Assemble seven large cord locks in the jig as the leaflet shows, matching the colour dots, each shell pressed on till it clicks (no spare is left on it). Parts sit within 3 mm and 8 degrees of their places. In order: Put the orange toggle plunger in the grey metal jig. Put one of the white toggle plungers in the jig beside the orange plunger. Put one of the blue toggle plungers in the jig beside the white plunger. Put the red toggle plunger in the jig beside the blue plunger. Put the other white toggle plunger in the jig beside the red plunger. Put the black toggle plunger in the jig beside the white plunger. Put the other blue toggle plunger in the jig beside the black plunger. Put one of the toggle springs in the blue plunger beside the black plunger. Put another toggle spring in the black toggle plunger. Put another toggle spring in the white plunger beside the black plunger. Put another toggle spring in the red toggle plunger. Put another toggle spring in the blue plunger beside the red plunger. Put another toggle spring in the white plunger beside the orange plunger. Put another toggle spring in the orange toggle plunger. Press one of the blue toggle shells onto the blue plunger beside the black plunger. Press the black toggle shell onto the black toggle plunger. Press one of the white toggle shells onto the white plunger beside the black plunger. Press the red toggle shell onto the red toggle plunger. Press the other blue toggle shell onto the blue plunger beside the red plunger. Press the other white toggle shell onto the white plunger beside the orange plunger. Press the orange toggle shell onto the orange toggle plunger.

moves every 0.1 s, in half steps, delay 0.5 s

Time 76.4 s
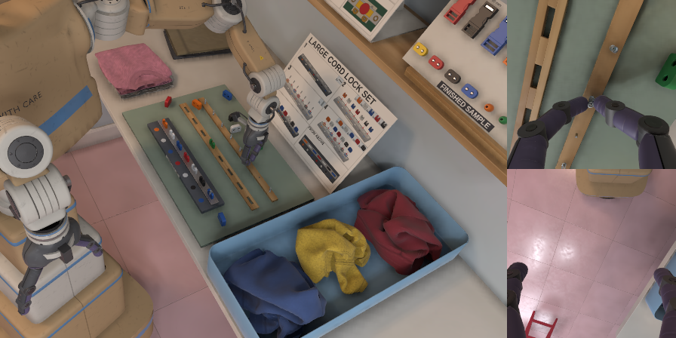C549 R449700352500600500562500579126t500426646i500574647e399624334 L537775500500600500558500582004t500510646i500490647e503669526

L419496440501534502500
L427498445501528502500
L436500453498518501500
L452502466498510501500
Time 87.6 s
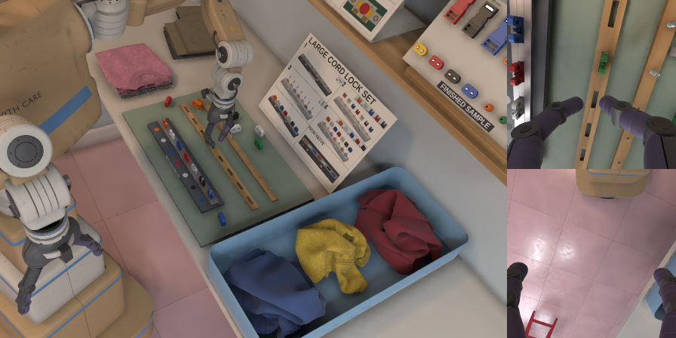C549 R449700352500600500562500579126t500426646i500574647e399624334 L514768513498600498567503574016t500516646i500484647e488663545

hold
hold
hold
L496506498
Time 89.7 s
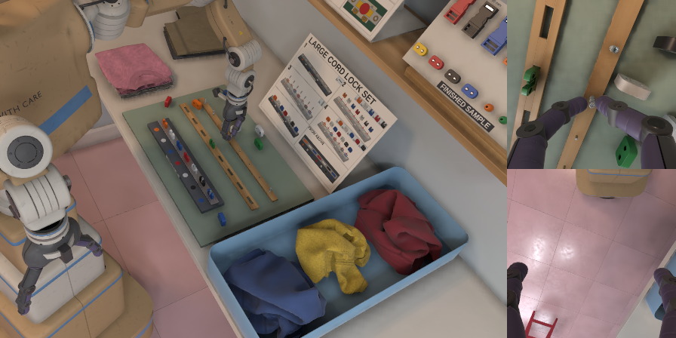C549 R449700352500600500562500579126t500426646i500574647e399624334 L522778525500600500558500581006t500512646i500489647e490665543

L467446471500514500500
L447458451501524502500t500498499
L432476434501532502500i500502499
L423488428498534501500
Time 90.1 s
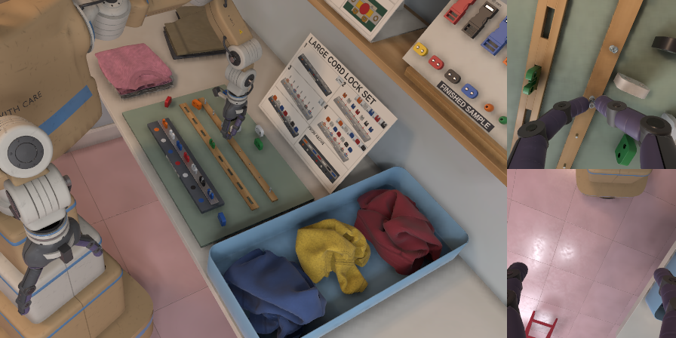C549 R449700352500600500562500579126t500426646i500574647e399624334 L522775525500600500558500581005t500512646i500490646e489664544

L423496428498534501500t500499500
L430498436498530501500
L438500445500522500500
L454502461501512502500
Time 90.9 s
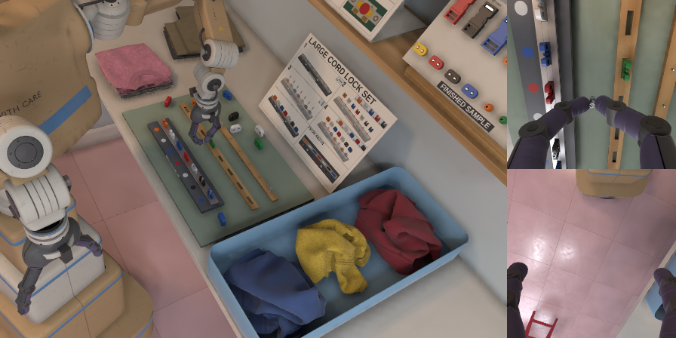C549 R449700352500600500562500579126t500426646i500574647e399624334 L498767502501600500583499555004t500511646i500491646e489663544

hold
hold
L486498493496500498500
L475500487493500497500
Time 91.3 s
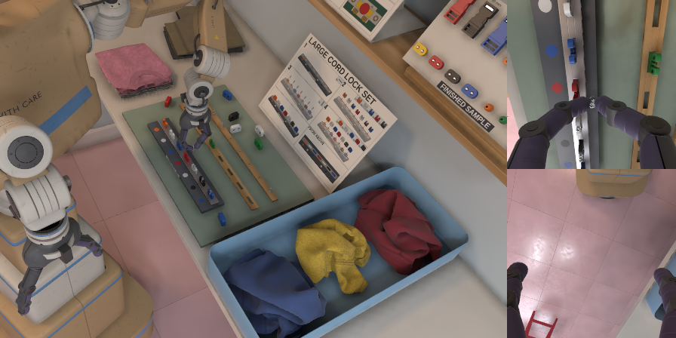C549 R449700352500600500562500579126t500426646i500574647e399624334 L494768499500600500585500553004t500511646i500491646e491665542

L475502487
L482504490
L490508495
L496510498
L497514499
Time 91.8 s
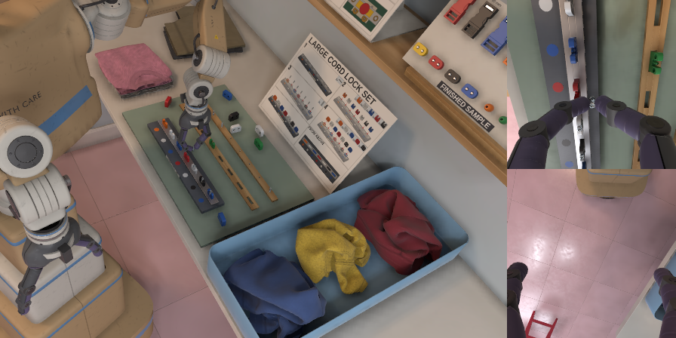C549 R449700352500600500562500579126t500426646i500574647e399624334 L492768498501600498585500553004t500511646i500491646e490665543

L497514499
L497512499
L497508499
L497502499
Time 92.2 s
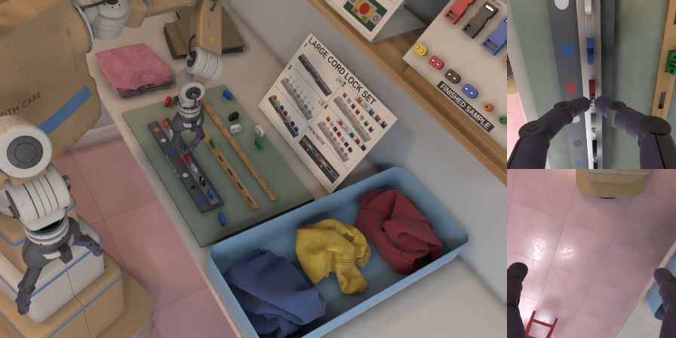C549 R449700352500600500562500579126t500426646i500574647e399624334 L490770496501600497585501553004t500511646i500491646e491666542

hold
hold
Li500501500
Lt500500499i500501500
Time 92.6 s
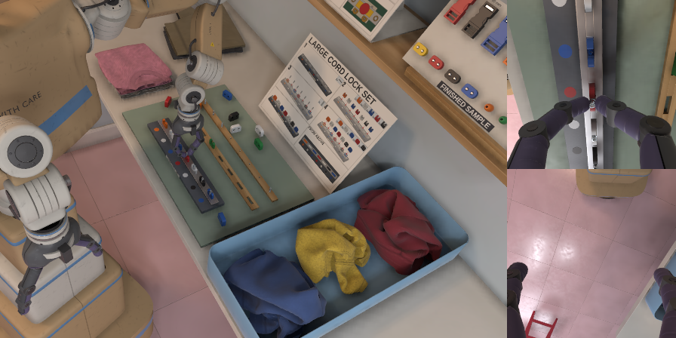C549 R449700352500600500562500579126t500426646i500574647e399624334 L490773496501600497585501553004t500511646i500491646e492667540

Lt500502500i500498500
Lt500505500i500496500
Li500495500
Li500495500
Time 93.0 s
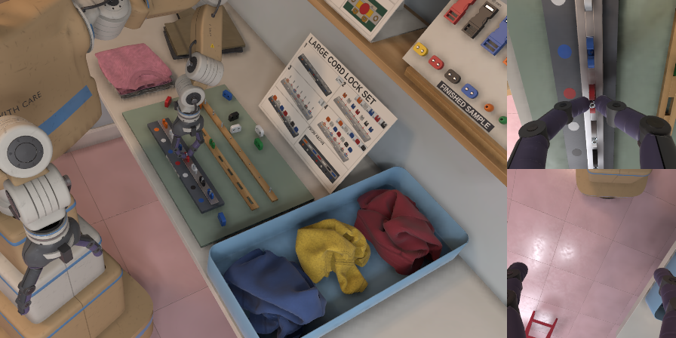C549 R449700352500600500562500579126t500426646i500574647e399624334 L490774496501600497585501553004t500511646i500491646e492668540

hold
hold
L499488503
L502472506500498500500i500499500
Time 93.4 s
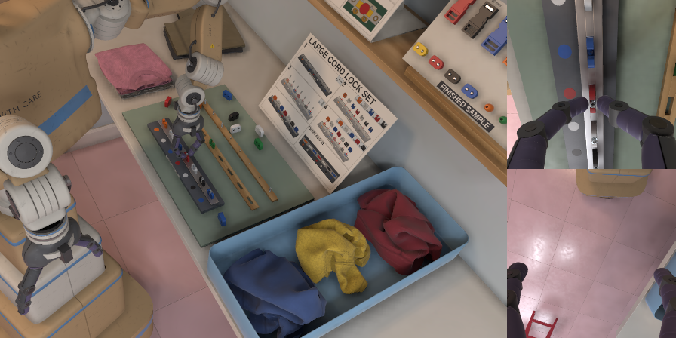C549 R449700352500600500562500579126t500426646i500574647e399624334 L490774496501600497585501553011t500515646i500488646e492667540

L511466524500494500500
L527474549500488500500
L539484572502482499500
L546492582503478501500
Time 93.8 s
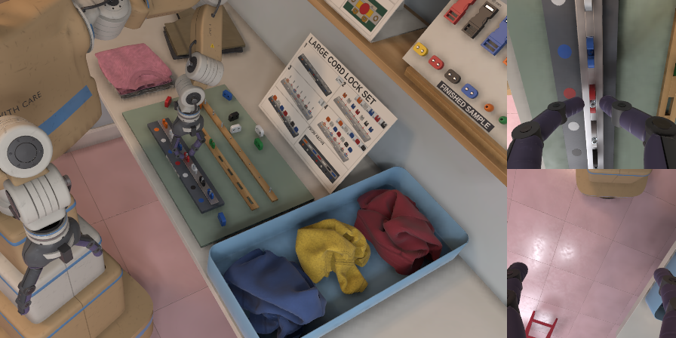C549 R449700352500600500562500579126t500426646i500574647e399624334 L490773496501600497585501553015t500516646i500485646e492667541

L548496586503476501500
L549496587503472501500
L550498585503472501500
L545502581503476501500e493502507
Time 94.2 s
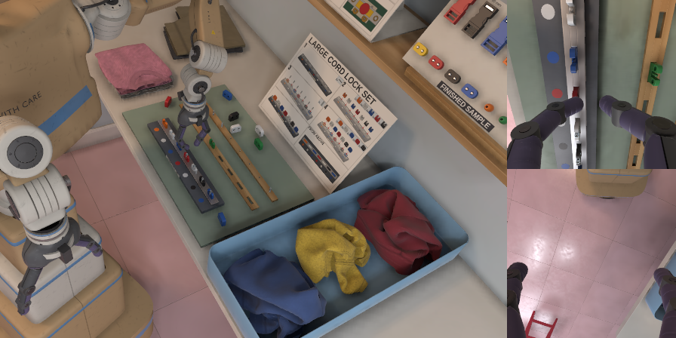C549 R449700352500600500562500579126t500426646i500574647e399624334 L495768506501600497580501560016t500516646i500484646e485661548

L539506572503480501500
L533512559502486499500
L521516541502492499500
L510518522502494499500
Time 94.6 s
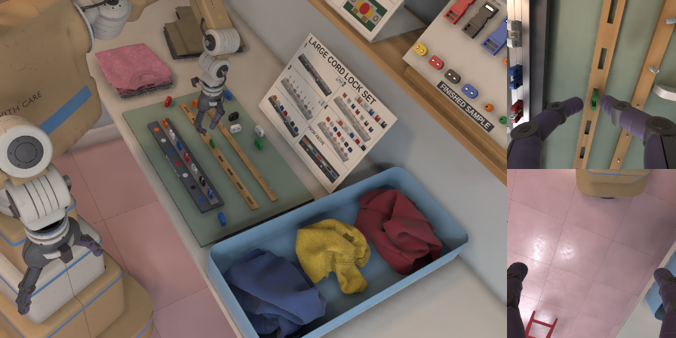C549 R449700352500600500562500579126t500426646i500574647e399624334 L506768524500600499567501574016t500516646i500484646e480658551

L502512506
hold
hold
hold
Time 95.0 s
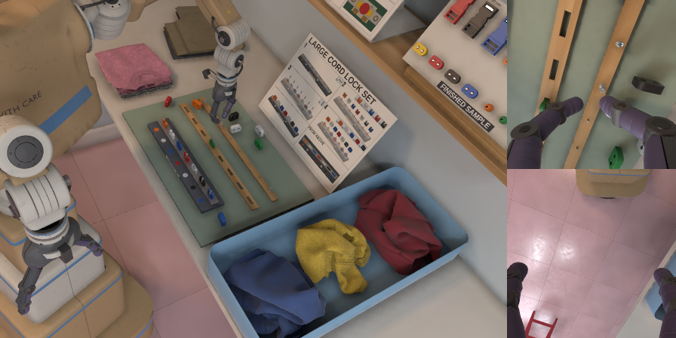C549 R449700352500600500562500579126t500426646i500574647e399624334 L513771536500600500559501581016t500516646i500484646e480659551

L497506499
L497514499
L498516501
L497516499
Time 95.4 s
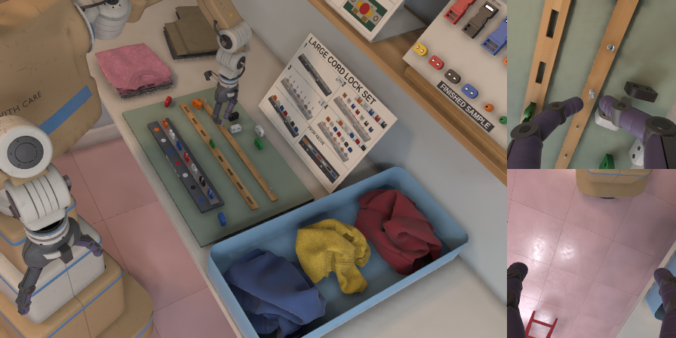C549 R449700352500600500562500579126t500426646i500574647e399624334 L514773537500600500558500582016t500516646i500484646e481660550

L497510499
L497504499
L497500499
hold
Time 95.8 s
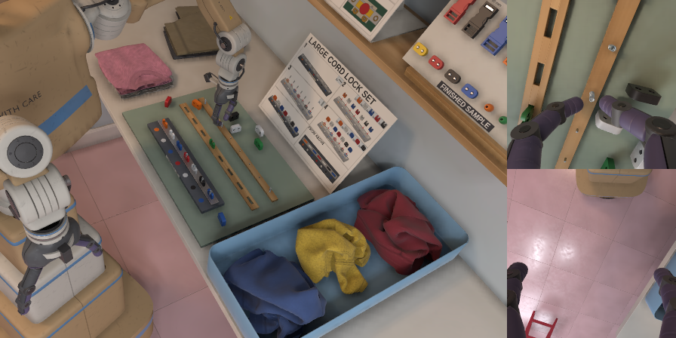C549 R449700352500600500562500579126t500426646i500574647e399624334 L514776537500600500558500582016t500516646i500484646e483661549

hold
Lt500495500i500504500
hold
Li500505500
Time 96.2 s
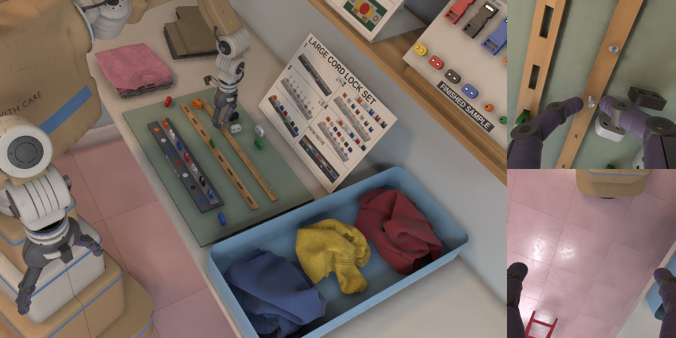C549 R449700352500600500562500579126t500426646i500574647e399624334 L514778537500600500558500582016t500516646i500484646e484662548

Lt500499500i500501500
Lt500499499i500502499
Lt500499500i500502500
Lt500499500i500502500
hold
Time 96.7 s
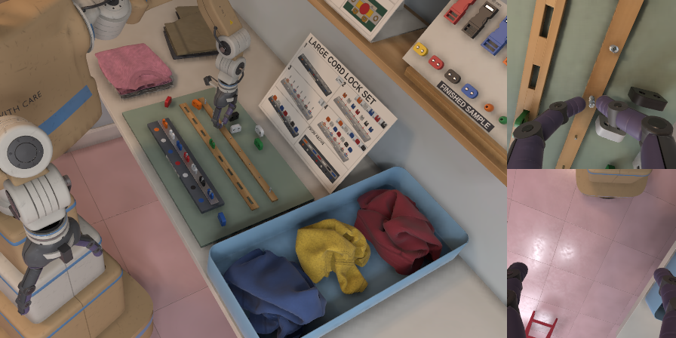C549 R449700352500600500562500579126t500426646i500574647e399624334 L514778537500600500558500582008t500512646i500488646e484662548

L497492499t500499500
L497474499i500502499
L493452497500502500500
L477444479500510500500
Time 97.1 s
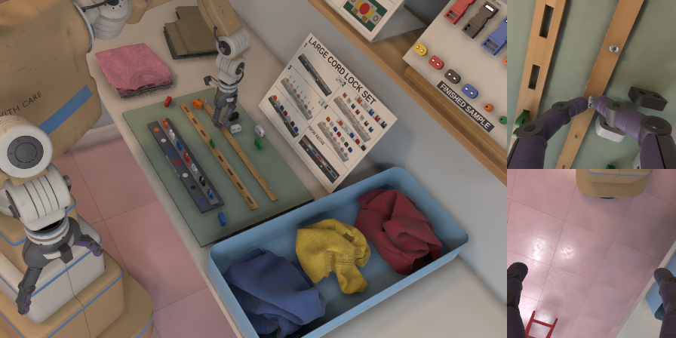C549 R449700352500600500562500579126t500426646i500574647e399624334 L514778537500600500558500582005t500511646i500489646e484662548

L459448458500518500500t500498500
L439466439500528500500i500501500
L430484428498534501500
L426494422498536501500i500502500e504510500
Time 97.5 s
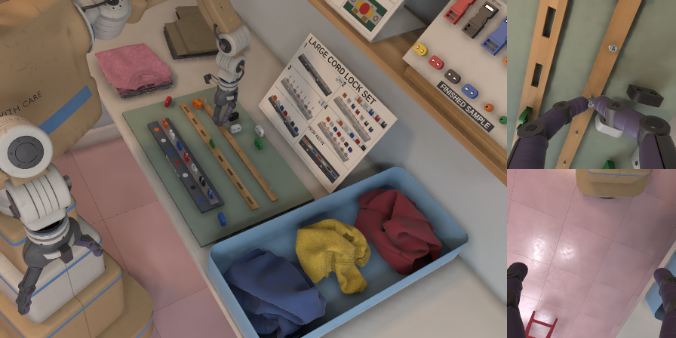C549 R449700352500600500562500579126t500426646i500574647e399624334 L514773537500600500558500581004t500511646i500490646e481660550

L427498423498534501500i500503499
L437498436500526500500
L446500449500518500500
L463504464i500502499
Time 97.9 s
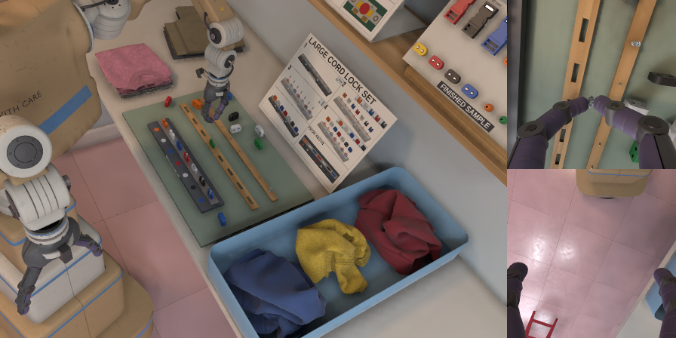C549 R449700352500600500562500579126t500426646i500574647e399624334 L503766526500600500572499570004t500510646i500490646e477656553

L477508479i500501500
L490504492
hold
L497498499
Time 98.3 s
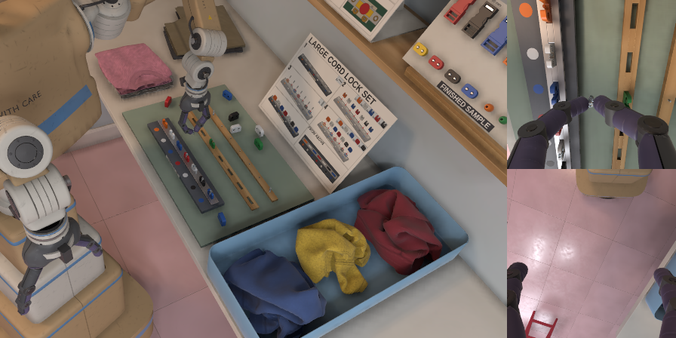C549 R449700352500600500562500579126t500426646i500574647e399624334 L490767512501600500584499554003t500510646i500490646e480659551

hold
L494498499
L487498491497502502500
L480500487496502505500
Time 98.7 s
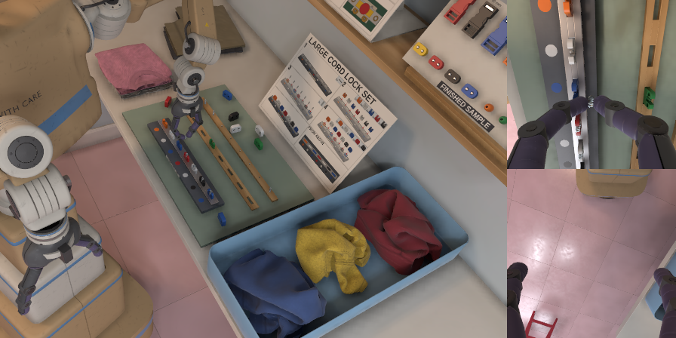C549 R449700352500600500562500579126t500426646i500574647e399624334 L487768510500600500584500554004t500510646i500489647e482660550

L480502487
L484504489498500501500
L490508495
L494510499
L497512499
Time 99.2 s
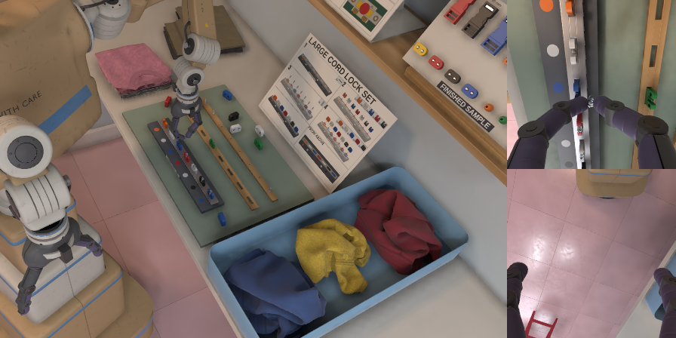C549 R449700352500600500562500579126t500426646i500574647e399624334 L486768509499600499585501553004t500510646i500489647e483660549

L497514499
L497512499
L497508499
hold
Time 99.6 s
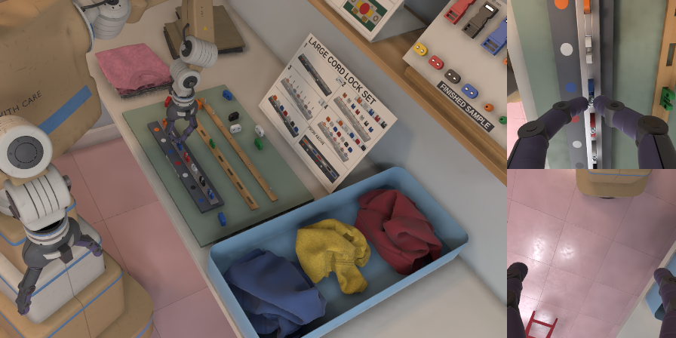C549 R449700352500600500562500579126t500426646i500574647e399624334 L483770507498600498585503553004t500510646i500489647e484661548

hold
hold
Lt500499500i500501500
Lt500499500i500501500
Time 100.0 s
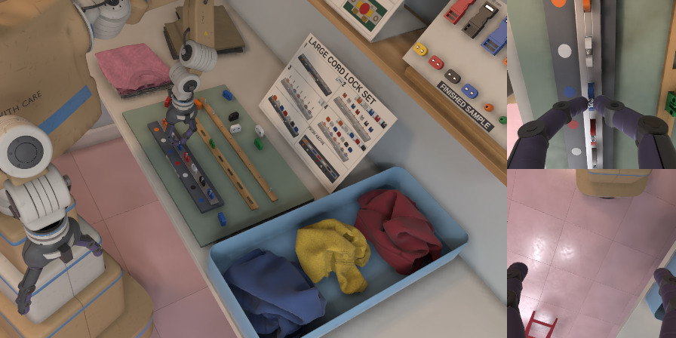C549 R449700352500600500562500579126t500426646i500574647e399624334 L483773507498600498585503553004t500510646i500489647e486663547

Lt500502500i500498500
Lt500505500i500495500
Lt500508500i500493500
Lt500505500i500496500
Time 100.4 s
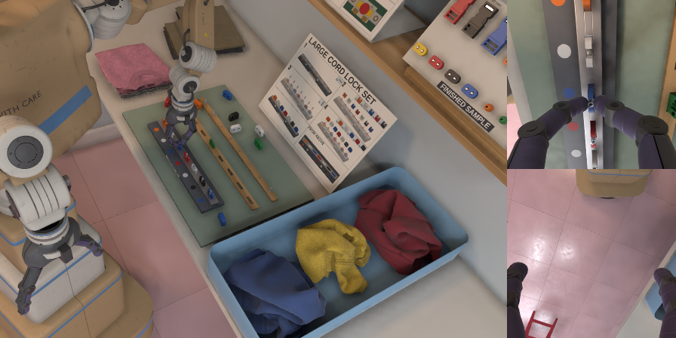C549 R449700352500600500562500579126t500426646i500574647e399624334 L483774507498600498585503553004t500510646i500489647e486663547

hold
hold
L499488503
L502472506500498500500
